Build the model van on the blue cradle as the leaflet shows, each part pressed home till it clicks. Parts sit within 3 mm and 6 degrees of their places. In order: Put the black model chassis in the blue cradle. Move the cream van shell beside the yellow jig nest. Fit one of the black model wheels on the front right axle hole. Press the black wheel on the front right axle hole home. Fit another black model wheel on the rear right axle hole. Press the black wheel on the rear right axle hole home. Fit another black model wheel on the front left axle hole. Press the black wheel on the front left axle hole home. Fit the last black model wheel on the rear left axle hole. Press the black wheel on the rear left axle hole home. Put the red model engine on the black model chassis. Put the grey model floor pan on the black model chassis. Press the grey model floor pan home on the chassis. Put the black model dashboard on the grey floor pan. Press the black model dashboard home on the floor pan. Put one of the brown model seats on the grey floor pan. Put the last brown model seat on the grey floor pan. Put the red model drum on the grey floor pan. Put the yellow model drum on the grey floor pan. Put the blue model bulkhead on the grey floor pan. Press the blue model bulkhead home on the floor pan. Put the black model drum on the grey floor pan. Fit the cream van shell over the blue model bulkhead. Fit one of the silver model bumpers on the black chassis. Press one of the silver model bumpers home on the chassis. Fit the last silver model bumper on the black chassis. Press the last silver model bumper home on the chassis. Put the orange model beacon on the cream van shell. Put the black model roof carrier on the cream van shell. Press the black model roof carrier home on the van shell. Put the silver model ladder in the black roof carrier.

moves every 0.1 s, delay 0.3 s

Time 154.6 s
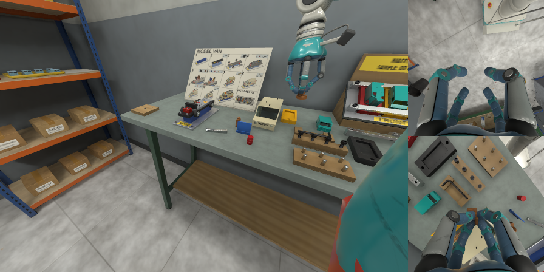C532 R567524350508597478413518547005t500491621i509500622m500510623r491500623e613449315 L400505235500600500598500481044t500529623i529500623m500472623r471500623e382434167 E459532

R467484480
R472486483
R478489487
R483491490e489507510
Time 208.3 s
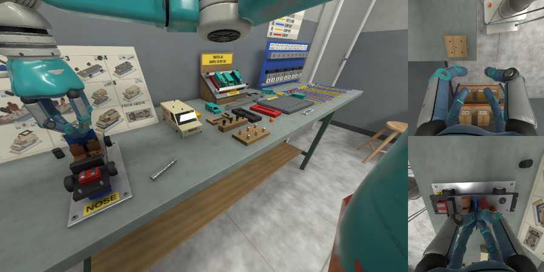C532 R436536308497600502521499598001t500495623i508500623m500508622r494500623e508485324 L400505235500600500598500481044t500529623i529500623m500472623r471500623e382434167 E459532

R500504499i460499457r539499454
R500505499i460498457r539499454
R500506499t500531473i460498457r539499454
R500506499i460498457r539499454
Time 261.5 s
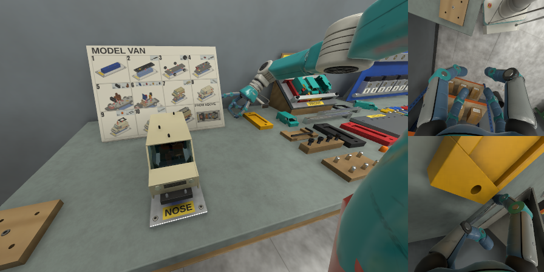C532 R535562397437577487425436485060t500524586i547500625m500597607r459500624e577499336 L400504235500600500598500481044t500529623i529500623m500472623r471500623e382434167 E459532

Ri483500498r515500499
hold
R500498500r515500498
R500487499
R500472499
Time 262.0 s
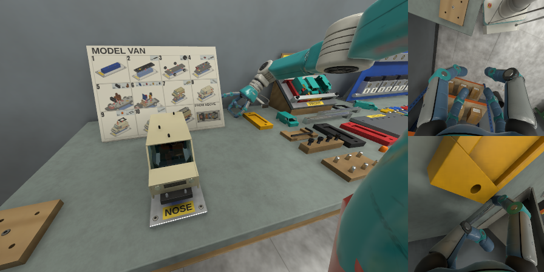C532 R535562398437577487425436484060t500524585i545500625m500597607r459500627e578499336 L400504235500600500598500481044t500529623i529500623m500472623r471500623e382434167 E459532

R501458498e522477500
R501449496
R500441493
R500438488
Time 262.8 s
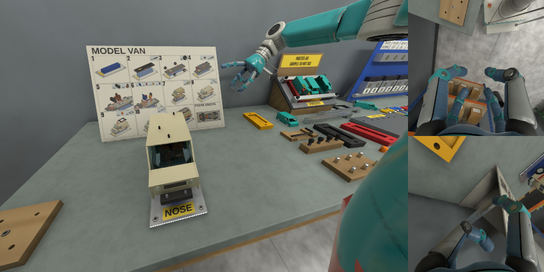C532 R534527392437577487425436485060t500524585i545500625m500597607r459500627e596481332 L400505235500600500598500481044t500529623i529500623m500472623r471500623e382434167 E459532

R496499458e523478481
R497505465e516483485
R498510476e509487490
R499513485e504497496
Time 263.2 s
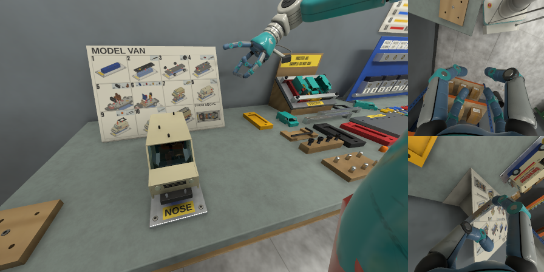C532 R532518374437577487425436485060t500524585i545500625m500597607r459500627e609467324 L400505235500600500598500481044t500529623i529500623m500472623r471500623e382434167 E459532

R500508493e502500498
hold
hold
hold
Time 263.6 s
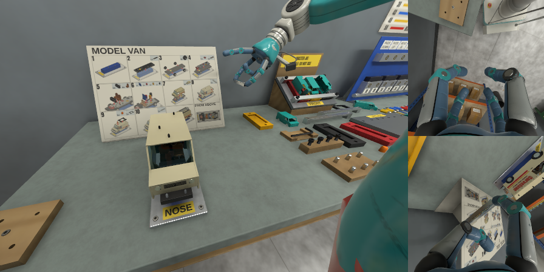C532 R532523367437577487425436485060t500524585i545500625m500597607r459500627e612464321 L400505235500600500598500481044t500529623i529500623m500472623r471500623e382434167 E459532

B499500499
B491500494
B476500483
B462501472
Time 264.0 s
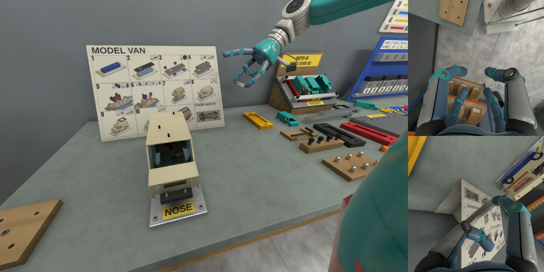C532 R532523367437577487425436485060t500524585i545500625m500597607r459500627e612464321 L400504235500600500598500481044t500529623i529500623m500472623r471500623e382434167 E459532

R505496495 L505496495 B454500467
B452499465
R499500501 L499500502 B458499464
B472499470
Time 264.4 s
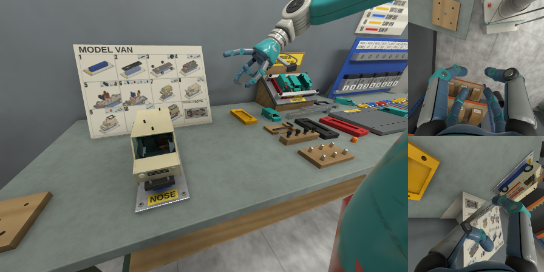C532 R532523367437576487425436484060t500524585i545500625m500597607r459500627e611463321 L401504234500600500598500481044t500529623i529500623m500472623r471500623e382434167 E459532

B487499481
hold
R496500502 L497501502
L499499499
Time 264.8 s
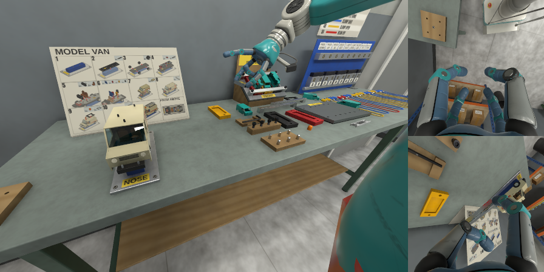C532 R532523367437576487425435484060t500524585i545500625m500597607r459500627e611464322 L401504235499600500598501481044t500529623i529500623m500472623r471500623e381434168 E459532

hold
hold
hold
hold
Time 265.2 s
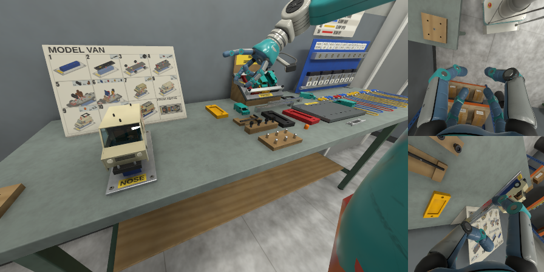C532 R532523367437576487425436484060t500524585i545500625m500597607r459500627e611464321 L400504235500600500598500481044t500529623i529500623m500472623r471500623e382434167 E459532

hold
hold
R497486498500502499500
R492475497500504498500
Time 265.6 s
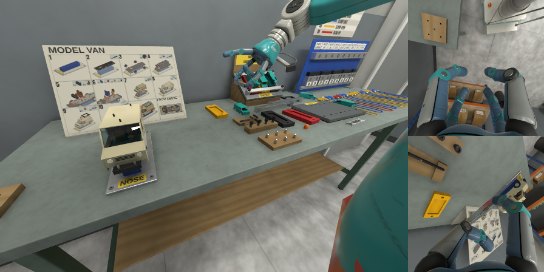C532 R532523367437577487425436485060t500524585i545500625m500597607r459500627e612464321 L400504235500600500598500481044t500529623i529500623m500472623r471500623e382434167 E459532

R482469493499507497500
R471471487499509496500
R458477483499512495500
R448484481499514495500
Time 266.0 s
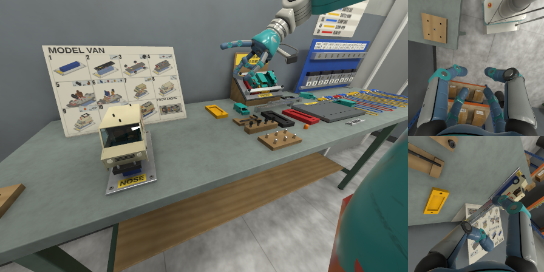C532 R528515366438578490423438489060t500524585i545500625m500597607r459500627e611460321 L400504235500600500598500481044t500529623i529500623m500472623r471500623e382434167 E459532

R442491479499517495500
R441495477499520495500
R442497475499521495500
R443498473500522496500
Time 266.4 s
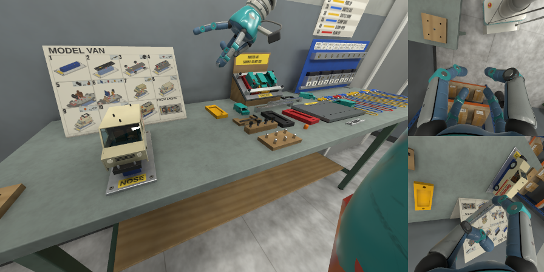C532 R506508358444583501417444506060t500524585i545500625m500597607r459500627e602465328 L400504235500600500598500481044t500529623i529500623m500472623r471500623e382434167 E459532

R445499468501524497500
R449499463502524498500
R455498457502524499500
R461498451502524500500
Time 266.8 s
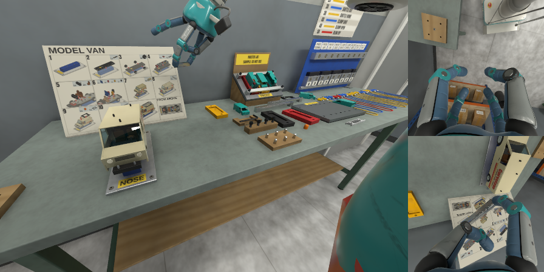C532 R481508347452586518420449533060t500524585i545500625m500597607r459500627e578473340 L400504235500600500598500481044t500529623i529500623m500472623r471500623e382434167 E459532

R473499444503523501500
R484502439504522502500e434491490
R492511440504521503500e437479483
R497522444504520504500e441476479
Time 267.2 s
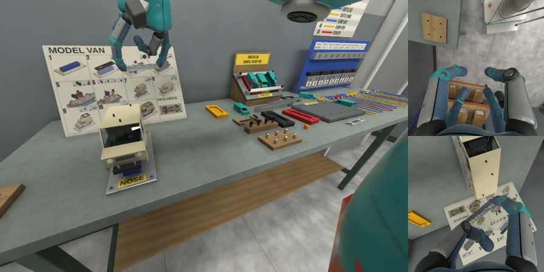C532 R464507326463585536436448556060t500524585i545500625m500597607r459500627e546475342 L400504235500600500598500481044t500529623i529500623m500472623r471500623e382434167 E459532

R499534456504518504500e448484476
R500544469503515504500e456492475
R500545482503512504500e466500479
R500543490502509503500e476513483
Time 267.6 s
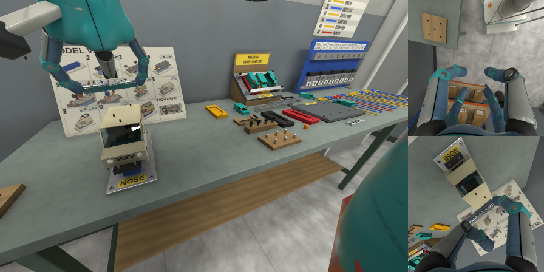C532 R462517303471581551457441568060t500524585i545500625m500597607r459500627e520467334 L400504235500600500598500481044t500529623i529500623m500472623r471500623e382434167 E459532

R500537495501507502500e486522490
R501532498501504501500e491523492
R501526499501502501500e496517497
R500518499e499513499
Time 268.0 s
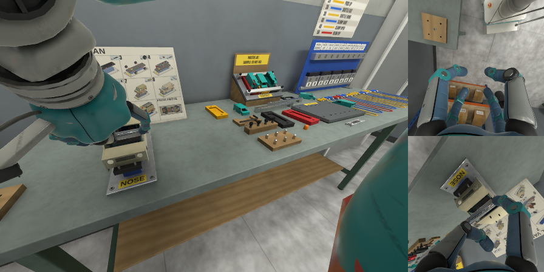C532 R462536298476578558470437572060t500524585i545500625m500597607r459500627e509471326 L400505235500600500598500481044t500529623i529500623m500472623r471500623e382434167 E459532

R501510499e500509499
hold
hold
hold
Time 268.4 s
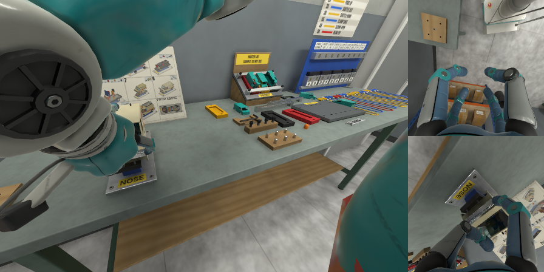C532 R462545298477577559472436572060t500524585i545500625m500597607r459500627e507477325 L400504235500600500598500481044t500529623i529500623m500472623r471500623e382434167 E459532

R500500500
R499502500501499501500
R499503500502499501500
R500503500
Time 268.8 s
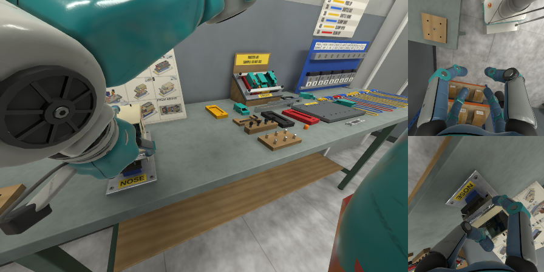C532 R462545298477577559472436572060t500524585i545500625m500597607r459500627e507477325 L400504235500600500598500481044t500529623i529500623m500472623r471500623e382434167 E459532

R501502500
R501502499
R500502499
R500502499
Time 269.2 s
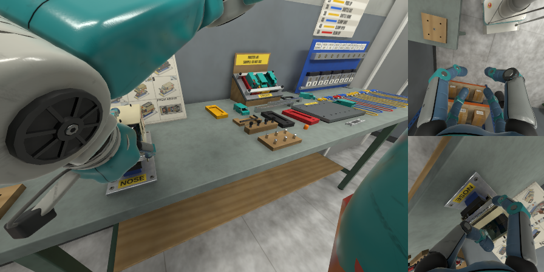C532 R461547298475576560471435570060t500524585i545500625m500597607r459500627e507478325 L400504235500600500598500481044t500529623i529500623m500472623r471500623e382434167 E459532

R500502500
R501501500
R501500499
hold
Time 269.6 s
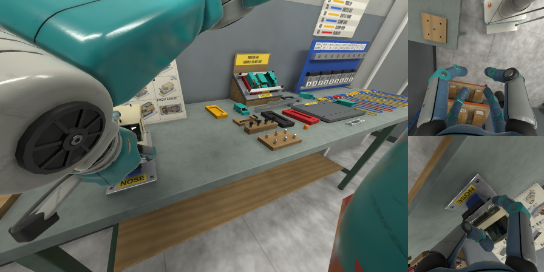C532 R461548298476576560471435570060t500524585i545500625m500597607r459500627e507480324 L400504235500600500598500481044t500529623i529500623m500472623r471500623e382434167 E459532

hold
R500499500i509500500r490500500
Ri518500498r480500498
Ri521500497r479500498
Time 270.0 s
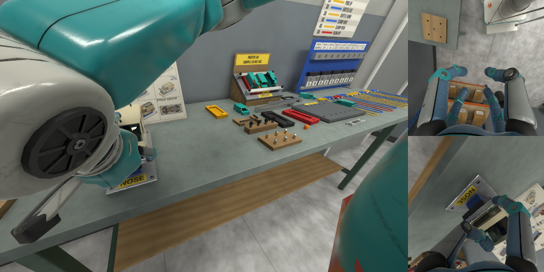C532 R461549298475576560471435570060t500524585i545500625m500597607r459500627e507480324 L400504235500600500598500481044t500529623i529500623m500472623r471500623e382434167 E459532

Ri513500498r489500497
Ri501500499r501500498
Ri495500500r505500499
Rr506500499
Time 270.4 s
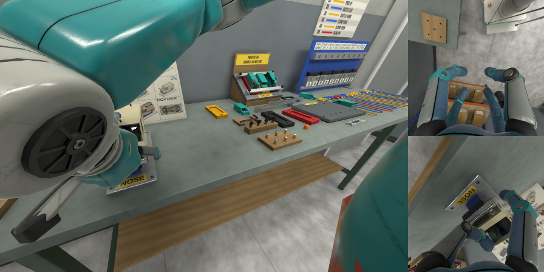C532 R461549298475576560471435570060t500524585i563500623m500597607r440500625e507480324 L400504235500600500598500481044t500529623i529500623m500472623r471500623e382434167 E459532

hold
hold
R501495499i499500500
R501491499
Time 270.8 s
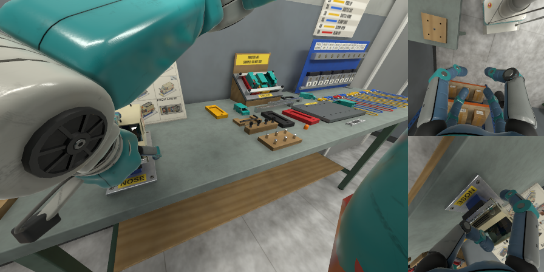C532 R461549298475576560471435570060t500524585i559500623m500597607r447500624e507480324 L400504235500600500598500481044t500529623i529500623m500472623r471500623e382434167 E459532

R499490499
R494491498
R482494493
R472497488t500500501e482501483
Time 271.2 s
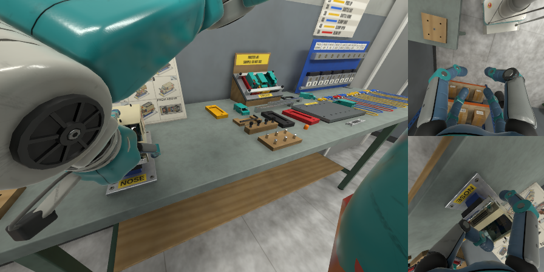C532 R461546298475576560472435570060t500524585i558500623m500597607r447500623e507478324 L400504235500600500598500481044t500529623i529500623m500472623r471500623e382434167 E459532

R472499488t500500502e481500481
R479500491t500500503
R489503495
R497506498
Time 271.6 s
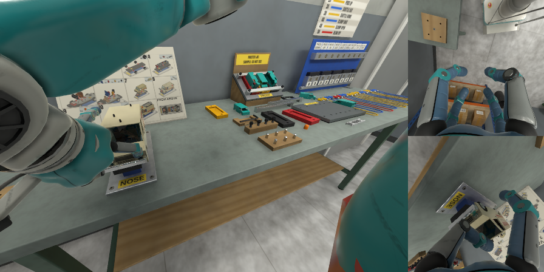C532 R451545294476576561471435570060t500524586i558500623m500597607r447500623e501478319 L400504235500600500598500481044t500529623i529500623m500472623r471500623e382434167 E459532

R500508499
R501509499
R501512500
R502513500r502500501
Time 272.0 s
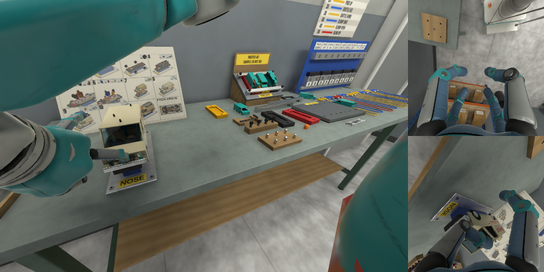C532 R448547293476575561471434570060t500524588i558500623m500597607r446500623e498479316 L400504235500600500598500481044t500529623i529500623m500472623r471500623e382434167 E459532

R502512500r504500502
R502510500r506500504
R503502500r508500504
R502493500r508500504
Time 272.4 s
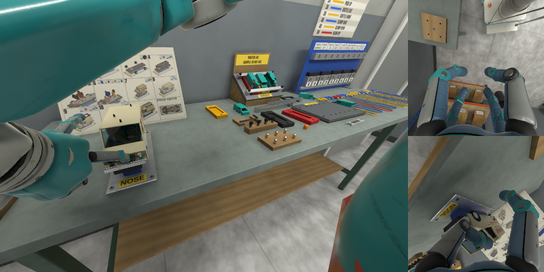C532 R447548293477574563470433568060t500524588i558500623m500597607r445500622e498480316 L400504235500600500598500481044t500529623i529500623m500472623r471500623e382434167 E459532

R501491501r508500503
R501490500r503500500
Rr497500498
Rr494500497
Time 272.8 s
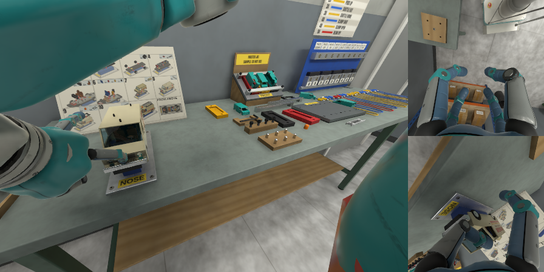C532 R448546293477576561470435570060t500524588i558500623m500597607r452500626e499479316 L400504235500600500598500481044t500529623i529500623m500472623r471500623e382434167 E459532

R500499500
hold
R500496500t500491512i495500500m500477514r504500499
R501486500499501500500t500464531i487500500m500463516r512500500e500490501
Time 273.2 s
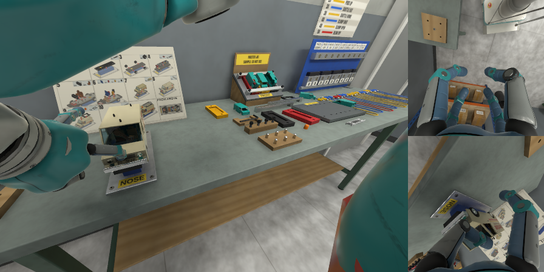C532 R448544293475576560471435570060t500524588i558500623m500597607r448500623e499478317 L400504235500600500598500481044t500529623i529500623m500472623r471500623e382434167 E459532

R502473500498502501500t500452532i487500500r513500500
R504462503497504502500i488500500m500478505r512500500
R507457510496506503500i488500500m500485501r512500500e512469513
R515457523494508505500i488500500m500487500r512500500e524461520
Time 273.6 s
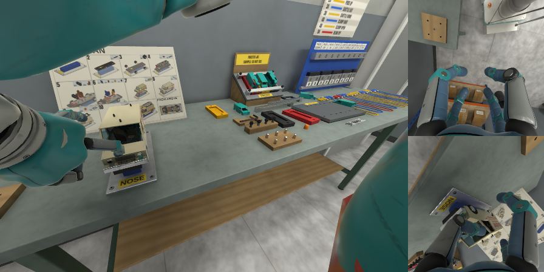C532 R448539293476577560473436572060t500494617i548500623m500567622r457500623e500475318 L400504235500600500598500481044t500529623i529500623m500472623r471500623e382434167 E459532

R523461536493510506500i488500500m500488500r511500500e539468529
R529473546492511506500i488500500m500487500r505500500e552484535
R532484551491512506500i495500500m500487500r504500500e560492534
R535493553491514507500i495500500m500488500r502500500
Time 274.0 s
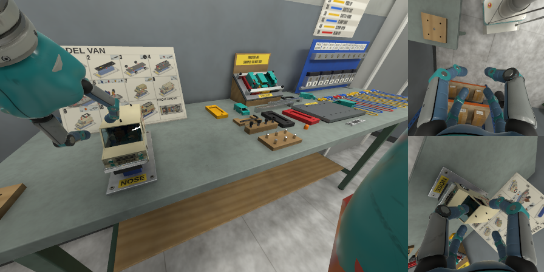C532 R454521303477580556486440579062t500474623i535500623m500550623r470500623e511460328 L400504235500600500598500481044t500529623i529500623m500472623r471500623e382434167 E459532

R536497552491515507500m500488500
R539497551490516506500m500488500
R542498548490517506500t500502499i497500499m500498499r503500499
R545499545490518507500t500506498i490500497m500495498r510500497
